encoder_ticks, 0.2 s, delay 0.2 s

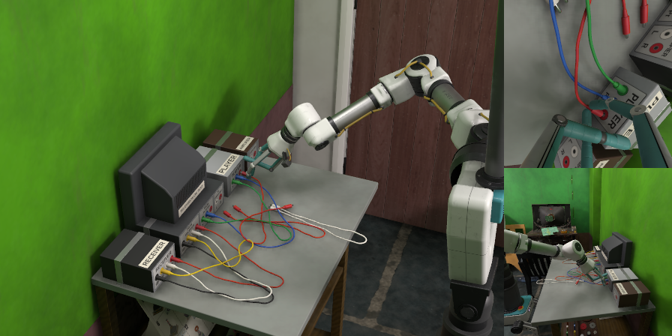R joints 102 58 -123 99 56 -37 55, 753 -352 38, 57 6 -82, 81 11 57, 34, tips 0 53 154, 8 4 200, -7 2 199. Torso joints 293. Base. Camera -83 1517 1454, 34 -76 -56, -92 -40 -1
3208,2702,644,3174,2690,1623,2677,34,0,53,154,8,4,200,-7,2,199,293,0,0,2048

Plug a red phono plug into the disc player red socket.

3213,2695,647,3166,2703,1620,2669,30,0,53,154,-5,3,195,5,2,195,293,0,0,2048
